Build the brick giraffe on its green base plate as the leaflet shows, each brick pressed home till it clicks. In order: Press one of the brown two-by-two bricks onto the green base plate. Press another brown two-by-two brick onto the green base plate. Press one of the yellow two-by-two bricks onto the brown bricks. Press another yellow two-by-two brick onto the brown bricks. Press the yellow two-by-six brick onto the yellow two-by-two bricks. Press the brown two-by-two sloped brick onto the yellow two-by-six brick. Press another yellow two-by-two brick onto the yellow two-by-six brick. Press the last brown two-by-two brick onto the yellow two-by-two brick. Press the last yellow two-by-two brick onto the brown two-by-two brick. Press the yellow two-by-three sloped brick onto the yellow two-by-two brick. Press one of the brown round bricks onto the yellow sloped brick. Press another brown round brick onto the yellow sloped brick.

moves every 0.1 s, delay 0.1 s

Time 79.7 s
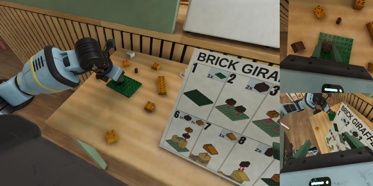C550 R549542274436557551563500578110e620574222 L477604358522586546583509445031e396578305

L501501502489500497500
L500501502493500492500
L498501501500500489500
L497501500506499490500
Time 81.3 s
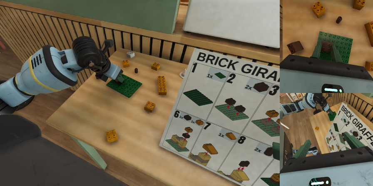C550 R549542274436557552563500578110e620574222 L477605358528587541583500444031e394579304

L500511501498500502500
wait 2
L500507500499500501500
L500503500500500500518
L500502500
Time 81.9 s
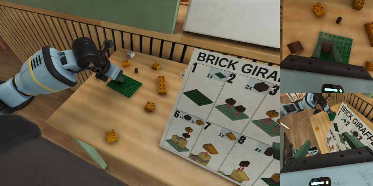C550 R549542274436557551563500578110e620574222 L477605358529586541583500444031e394579303

hold
hold
L500498499
L498487495500502500500
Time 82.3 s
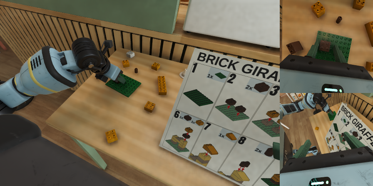C550 R549542274436557551563500578110e620574222 L477606358529587541583500444049e394579303

L499475491501505499500
L508474489501510499500
L518479489501516499500
L524486492501518499500
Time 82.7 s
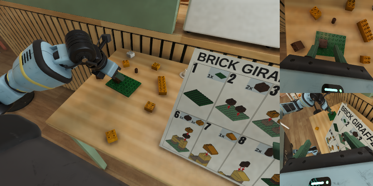C550 R549542274436557551563500578110e621574222 L478597355533586539578500437049e393576304

L526491494501518499524
L527495494501519499500
L528496494502519498500
L529496494501518498500
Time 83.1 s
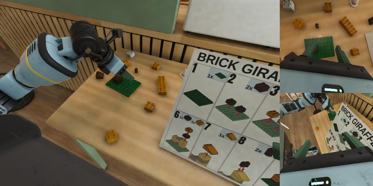C550 R549542274436557551563500578110e620574222 L489593351544585530557500418071e399576308

L528496494501518498500
L528497494501519498500
L528497494501519498500
L528496494500518498500
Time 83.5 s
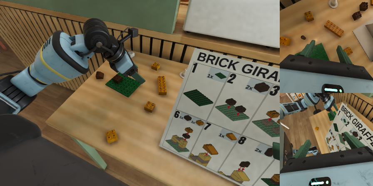C550 R549542274436557551563500578110e620574222 L501591349553583517531500405073e407577311

L528497494500518498500
L529497494501518498500
L529497493500518498500
L530497493500519498500
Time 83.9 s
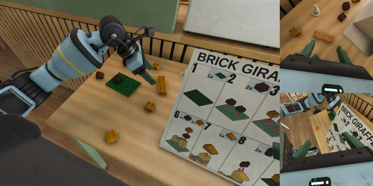C550 R549542274436557551563500578110e620574222 L514590346558581502503500400073e418577315

L531496493500519498500
L533496492500518498500
L536496492500518498500
L540497492499518498500
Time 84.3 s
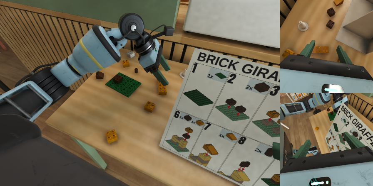C550 R549542274436557551563500578110e620574222 L528588343559579485475500403073e433574318

L543500490499517498500
L543511488500515498500
L539519488500511499500
L524515493500506499500
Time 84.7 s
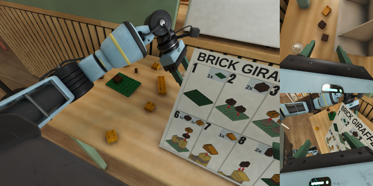C550 R549542274436557551563500578110e620574222 L546589338555577468450500413073e453570318

L508505498
hold
hold
hold
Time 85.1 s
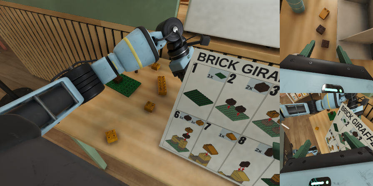C550 R549542274436557551563500578110e620574222 L553593336554577465445500416073e459570317

hold
L506512497500500501476
L511524494
L511523494
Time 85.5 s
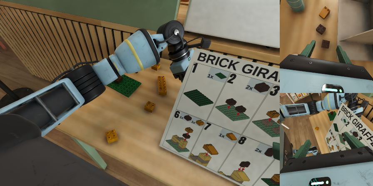C550 R549542274436557551563500578110e621574222 L554597335553577465445500416063e460570316

L506516497
L504512498
L503510498
L503508498
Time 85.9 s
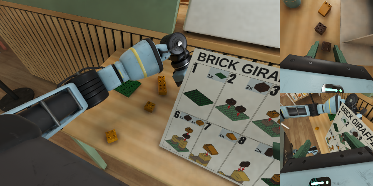C550 R549542274436557551563500578110e620574222 L557604334553577465445500416049e462573314

L502508499
hold
hold
L500500500
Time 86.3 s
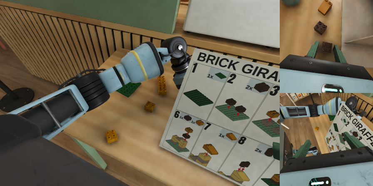C550 R549542274436557551563500578110e620574222 L558606334553577465446500416049e463574313

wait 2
L500500500500500500460
L500500500500500500460
L500500500500500500460
L500500500500500500467
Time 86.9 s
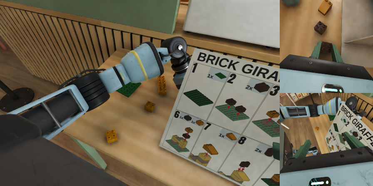C550 R549542274436557551563500578110e620574222 L558606334553577465446500416031e463574313

hold
hold
L498493500500499500500
L495480502500498500500
L489472504500493500500
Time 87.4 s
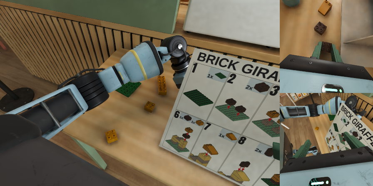C550 R549542274436557551563500578110e620574222 L557604334553577466447500416031e462574314

L483472504500487500500
L478478505500483500500
L477484505500482500500e468509502
L476488504499482500500
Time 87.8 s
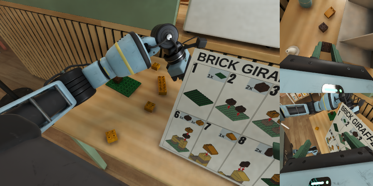C550 R549542274436557551563500578110e620574222 L549593336559578478465500406031e452574317

L476490504499482500500
L476492504500482500500
L477493503500482500500
L476494503500482500500
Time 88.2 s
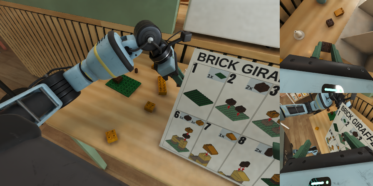C550 R549542274436557551563500578110e620574221 L539589337563578495493500400031e439577317

L476495504500482500500
L475497504499482500500
L475497504499482500500
L474498504500482500500
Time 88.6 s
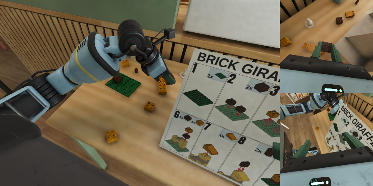C550 R549542274436557551563500578110e620574221 L528587339562577513521500402031e428578316

L473499504500481500500
L472500503500481500500
L471500503500482500500
L470502504500482501500
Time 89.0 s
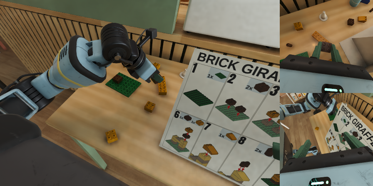C550 R549542274436557551563500578110e620574221 L515586341556577530547500412031e418579313

L468504504500482501500
L464507504500482500500
L461510504500482500500
L462516505500483500500
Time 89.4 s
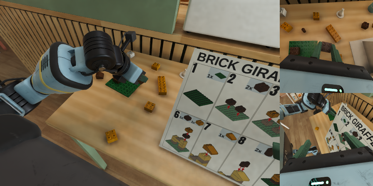C550 R549542274436557551563500578110e620574221 L500588342545577544570500428031e408580310

L466524506500485500500
L476526506500489500500
L489522505
L498515503
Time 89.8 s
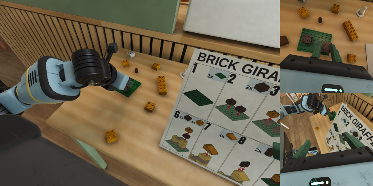C550 R549542274436557551563500578110e620574221 L488598345536577552583500443031e397582303

L500507502500499501500
hold
L500500500500500500500
hold
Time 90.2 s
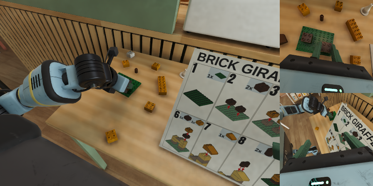C550 R549542274436557551563500578110e620574222 L487601345535577553583500444031e397583302

hold
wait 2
L504500507501500502500
L506501513503500504500
L506503511504500505500
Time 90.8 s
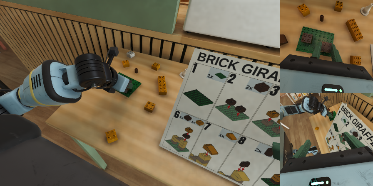C550 R549542274436557551563500578110e621574222 L488601347534577553583501444031e398583302

L504503507504500504500
L502505504502500502500
L500506502500500501500
L501505501494500500500
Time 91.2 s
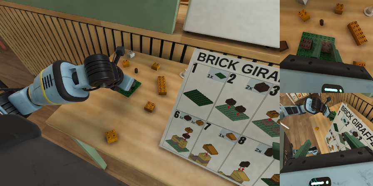C550 R549542274436557551563500578110e620574222 L490603350530577557583509444031e401584304

L501502501489500499500
L500502502490500495500
L499501502495499490500
L497501501502499489500
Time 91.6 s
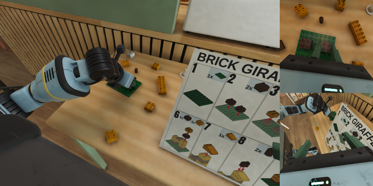C550 R549542274436557551563500578110e620574221 L490604351533582547583500444031e402584304

L497500500508500492500
L498500498511500499500
L500501497510500505500
L502501498504500508500
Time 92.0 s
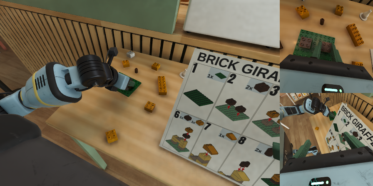C550 R549542274436557551563500578110e620574222 L489604351541573555583496444031e396585300

L502502499497500509500
L501504501494500504500
L500505501494500498500
L499508501496500498500
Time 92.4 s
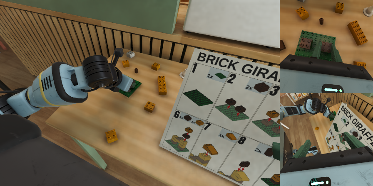C550 R549542274436557551563500578110e620574222 L490604350534577554583504444031e400586302

L499510501497500500500
L499510501499500500500
L499511501500500499500
hold
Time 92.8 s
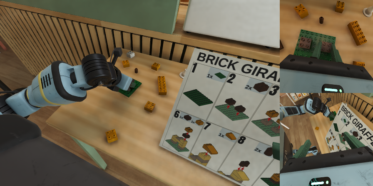C550 R549542274436557552563500578110e620574222 L490605351536577552582500443031e399586302

L499511501498499502500
hold
hold
L500506500499500501500
L500503500500500500518
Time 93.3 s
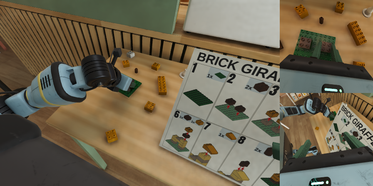C550 R549542274436557551563500578110e620574222 L490605351536577553583500444031e399586302

L500502500
hold
hold
L500497499
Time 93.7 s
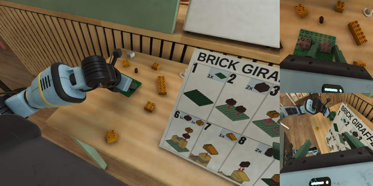C550 R549542274436557551563500578110e620574221 L490605350536577553583500444049e399586301

L498486496
L497475496
L507474509500499500500
L520479524501498499524
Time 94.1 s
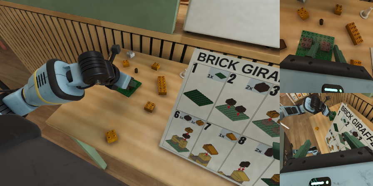C550 R549542274436557551563500578110e620574222 L489599349536577553583500444049e399584302

L531486533501497499500
L536491536
L538491536500499501500
L537490536
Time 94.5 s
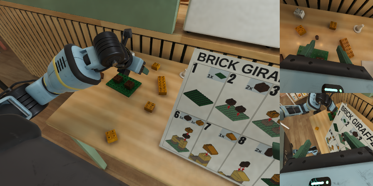C550 R549542274436557551563500578110e620574222 L501593362535576555584499446073e415583310

L535500535500499500500
L530512531
L517512519
hold
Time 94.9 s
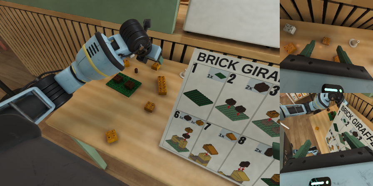C550 R549542274436557551563500578110e620574222 L516593377534577554585500447073e433579316

hold
hold
hold
hold
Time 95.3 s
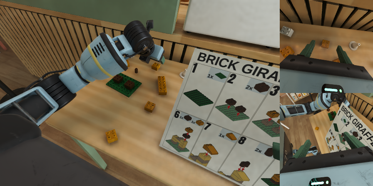C550 R549542274436557551563500578110e620574222 L518594379534576555585500447073e435579316

hold
L504513506501501500476
L508524511501502500500
L507524509
L504517506500501499500
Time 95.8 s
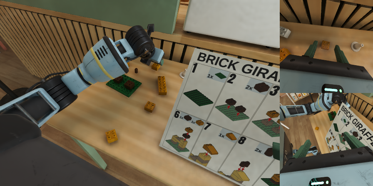C550 R549542274436557551563500578110e620574222 L519599381535576555584500446050e436581315

L503512503
L502509502
L502509503
L501508503
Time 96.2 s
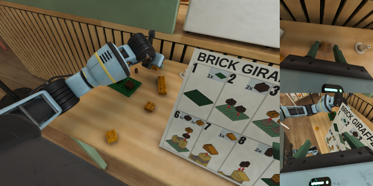C550 R549542274436557551563500578110e620574222 L521605383536576554584500445049e437582314

L501505501
hold
hold
hold
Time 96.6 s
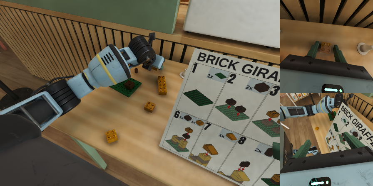C550 R549542274436557551563500578110e620574222 L521608384536576554584500445049e438583314

hold
L499499500500500500460
L499499500500500500460
L500500500500500500460
L500500500500500500490
L499493499500500500490
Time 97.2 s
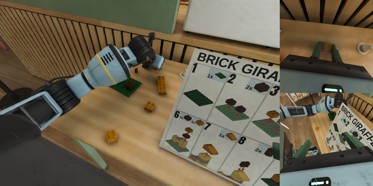C550 R549542274436557551563500578110e620574222 L521607384536576554584500445031e437583314

L496480496500500500490
L487472490
L474472482
L463478477
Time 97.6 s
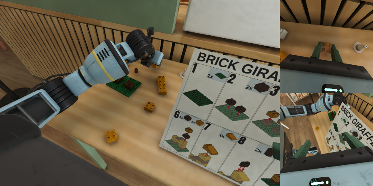C550 R549542274436557551563500578110e620574221 L518600382536576555584500445031e434581315

L457486474500501501500
L455491473
L454493472
L454493472
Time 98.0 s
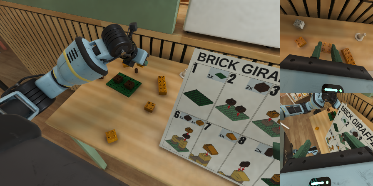C550 R549542274436557551563500578110e620574221 L501593371536575555583501445031e416581312

L454493473
L457499475
L462508479e452486476
L473515487500501500500
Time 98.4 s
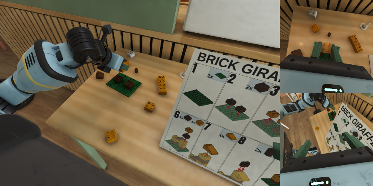C550 R549542274436557551563500578110e620574222 L481590359536575555583501445031e394578303

L488518496
L498514500
L500507501
hold
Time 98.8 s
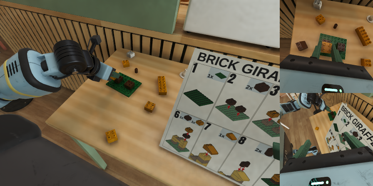C550 R549542274436557551563500578110e620574221 L474596356536575555583500444031e385576297

hold
hold
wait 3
L504501506501500502500
L508503511503500503500
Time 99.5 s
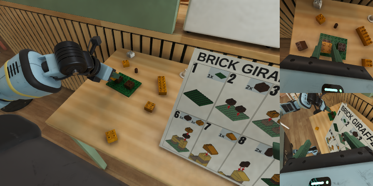C550 R549542274436557551563500578110e620574222 L474597356536575555583501444031e385576297

L509504509504500503500
L506503506505500503500
L502505503
L500507501500500501500
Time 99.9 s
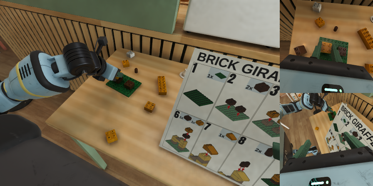C550 R549542274436557551563500578110e620574222 L477598360533574559583508444031e390579300

L501506500494500502500
L501504501489500502500
L501503501489500497500
L500501502492500492500
